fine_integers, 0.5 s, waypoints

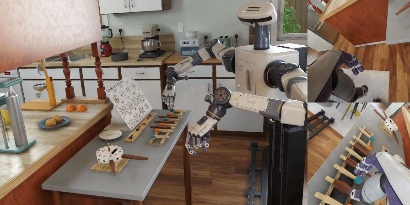R 297 -610 899, 0 0 -100, 57 82 0, 33, tips 15 23 125, 24 70 126, 6 71 126, -10 40 66, -22 39 60. L 501 271 1018, 0 0 -100, -100 -1 0, 32, tips 15 -24 124, 24 -70 125, 6 -70 125, -10 -40 66, -21 -39 59. Base. Camera 971 1362 1593, -26 -92 -30, -95 29 -8
29655,-61004,89877,9307,29993,53,3260,1493,2291,12461,2375,7036,12559,580,7066,12575,-1005,4015,6589,-2154,3916,5950,50129,27066,101772,-22317,22104,-44,3151,1486,-2360,12423,2410,-6995,12519,643,-7026,12546,-966,-3992,6616,-2103,-3872,5928,0,0,0

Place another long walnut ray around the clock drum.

29509,-61374,82795,9232,30072,-109,3318,1451,2265,12468,2375,7020,12556,578,7052,12571,-1007,4019,6605,-2099,3915,5898,50164,27060,101754,-22317,22105,-34,3203,1501,-2318,12428,2412,-6941,12518,645,-6955,12537,-971,-3992,6626,-2161,-3870,5931,2,0,0
